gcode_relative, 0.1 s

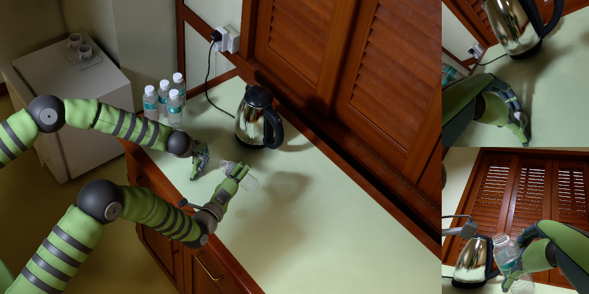R 857 -69 939, 74 45 -49, 59 -11 80, 49, tips 15 12 147, 23 77 144, 6 76 144. L 829 99 816, -5 -3 -100, -87 -50 6, 45, tips 15 -10 146, 23 -71 143, 6 -71 143. Camera 161 -860 2317, 40 50 -76, 80 -60 3

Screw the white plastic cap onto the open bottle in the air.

T1 G91 G1 X0.0 Y0.0 Z0.0 A0.0 B0.0 C0.0 S33.7
